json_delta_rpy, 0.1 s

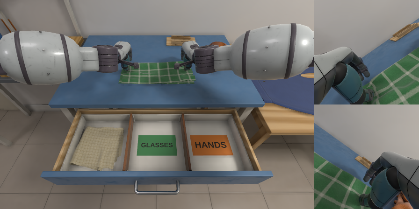R 881 -142 148, 43 -1 -90, 90 7 43, 36, tips 22 30 153, 30 86 154, 6 86 154. L 879 146 147, 42 0 -91, -91 5 -42, 36, tips 21 -30 153, 30 -86 154, 6 -86 154. Base. Head 0 50. Camera 230 0 600, 64 0 -77, 0 -100 0

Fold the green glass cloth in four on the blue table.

{"right": {"position": {"x": -0.2, "y": -0.1, "z": 6.7}, "grip": 0.31}, "left": {"position": {"x": 0.0, "y": -0.1, "z": 6.7}, "grip": 0.34}}
